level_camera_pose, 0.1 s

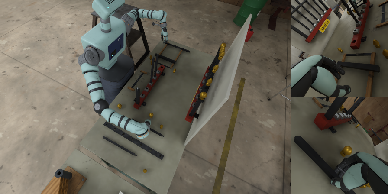R 42 1002 403, 0 100 0, 48 0 88, 7, tips 13 31 104, 19 50 105, 5 50 105. L 193 873 1179, 0 100 0, -44 0 90, 24, tips 13 -21 104, 20 -58 106, 5 -58 105. Base. Camera 1015, 3 84 54, 100 -4 0
R511751351500600500548500588007t500500500i500500500m500500500 L548718545500600500456500590024t500500500i500500500m500500500 B500500500

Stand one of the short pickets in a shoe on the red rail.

R511750351500600500548500588000t503519492i499491497m499492497
